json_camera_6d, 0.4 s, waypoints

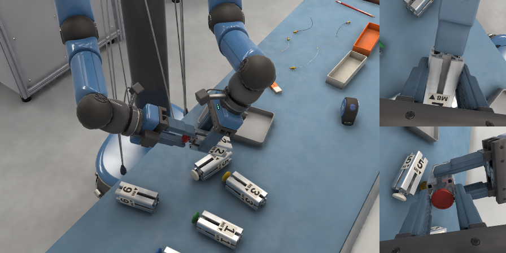R -12 22 961, 85 24 47, 52 -57 -64, 35. L 32 32 980, -49 65 58, -16 -72 67, 40. Camera 870, 0 -69 -73
{"right": {"position": [-0.012, 0.022, 0.961], "rotation": [-0.111, -0.785, 0.609, 0.516, -0.570, -0.640], "gripper": 0.035}, "left": {"position": [0.032, 0.032, 0.980], "rotation": [-0.854, -0.240, -0.462, -0.162, -0.721, 0.674], "gripper": 0.040}}

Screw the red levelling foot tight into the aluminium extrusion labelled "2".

{"right": {"position": [-0.012, 0.023, 0.961], "rotation": [-0.480, 0.014, 0.877, 0.213, -0.968, 0.132], "gripper": 0.035}, "left": {"position": [0.032, 0.031, 0.980], "rotation": [-0.856, -0.234, -0.461, -0.167, -0.718, 0.676], "gripper": 0.000}}
